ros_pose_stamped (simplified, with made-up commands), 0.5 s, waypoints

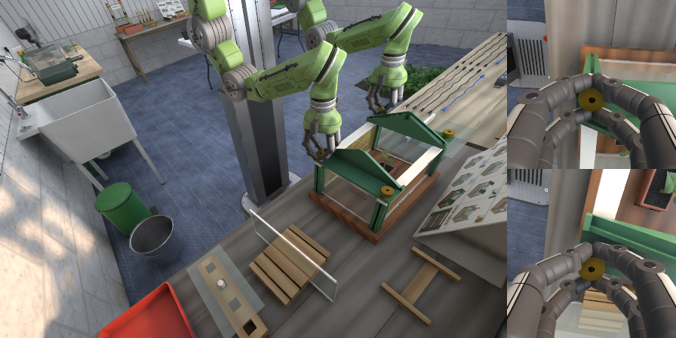R 415 -151 202, 0 0 -100, 96 26 0, 0, tips 19 -5 146, 18 7 147, -18 5 146, -18 -6 146. L 416 149 203, 0 0 -100, 100 3 0, 0, tips 19 6 146, 18 -6 146, -18 -5 145, -18 7 145. Base. Camera 753 -567 661, -64 36 -68, 61 78 -17
right_pose: {position: {x: 0.4152, y: -0.1505, z: 0.2022}, orientation: {x: -0.607, y: -0.795, z: 0.000, w: 0.000}}
right_gripper: {position: 0.0000}
right_thumb: {thumb_x: 0.0188, thumb_y: -0.0048, thumb_z: 0.1462}
right_index: {index_x: 0.0184, index_y: 0.0066, index_z: 0.1470}
right_middle: {middle_x: -0.0184, middle_y: 0.0051, middle_z: 0.1459}
right_ring: {ring_x: -0.0184, ring_y: -0.0065, ring_z: 0.1462}
left_pose: {position: {x: 0.4158, y: 0.1489, z: 0.2025}, orientation: {x: -0.696, y: -0.718, z: 0.001, w: 0.000}}
left_gripper: {position: 0.0000}
left_thumb: {thumb_x: 0.0190, thumb_y: 0.0056, thumb_z: 0.1465}
left_index: {index_x: 0.0184, index_y: -0.0060, index_z: 0.1461}
left_middle: {middle_x: -0.0184, middle_y: -0.0052, middle_z: 0.1451}
left_ring: {ring_x: -0.0184, ring_y: 0.0072, ring_z: 0.1446}
base: {forward: 0.0000, left: 0.0000, turn_left: 0.000}

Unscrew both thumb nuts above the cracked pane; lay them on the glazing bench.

right_pose: {position: {x: 0.4152, y: -0.1506, z: 0.2027}, orientation: {x: -0.116, y: -0.993, z: 0.001, w: 0.002}}
right_thumb: {thumb_x: 0.0179, thumb_y: 0.0038, thumb_z: 0.1418}
right_index: {index_x: 0.0184, index_y: -0.0085, index_z: 0.1399}
right_middle: {middle_x: -0.0184, middle_y: -0.0077, middle_z: 0.1398}
right_ring: {ring_x: -0.0184, ring_y: 0.0066, ring_z: 0.1401}
left_pose: {position: {x: 0.4159, y: 0.1486, z: 0.2031}, orientation: {x: -0.231, y: -0.973, z: 0.001, w: 0.002}}
left_thumb: {thumb_x: 0.0180, thumb_y: -0.0034, thumb_z: 0.1425}
left_index: {index_x: 0.0184, index_y: 0.0069, index_z: 0.1401}
left_middle: {middle_x: -0.0184, middle_y: 0.0047, middle_z: 0.1401}
left_ring: {ring_x: -0.0184, ring_y: -0.0018, ring_z: 0.1406}
base: {forward: 0.0001, left: 0.0001, turn_left: 0.000}
